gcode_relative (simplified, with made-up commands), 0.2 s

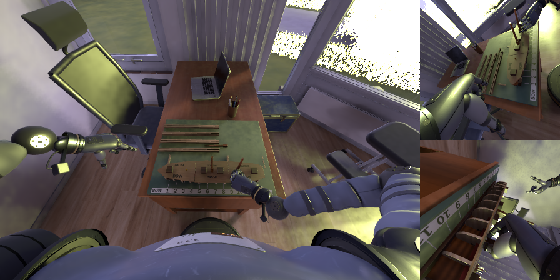R 388 -128 112, 89 -3 -45, 2 100 -2, 2, tips 15 35 124, 16 60 125, 7 44 64, -10 43 56, -22 42 51. L 391 349 253, 0 0 -100, -64 77 0, 71, tips 15 12 123, 15 -106 124, 6 -43 75, -10 -40 66, -22 -39 59. Base. Head 0 54. Camera 134 1 736, 58 0 -82, 0 -100 0

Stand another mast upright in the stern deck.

T1 G91 G1 X0.0 Y0.0 Z0.0 A0.0 B0.0 C0.0 S0.1
T1 M100 (thumb) -1.0 -2.7 1.1
T1 M100 (index) -0.9 2.6 0.7
T2 G91 G1 X1.2 Y-1.5 Z-0.7 A0.0 B0.0 C0.0 S64.2
T2 M100 (thumb) -0.4 -9.7 0.9
T2 M100 (index) 0.0 5.3 1.0
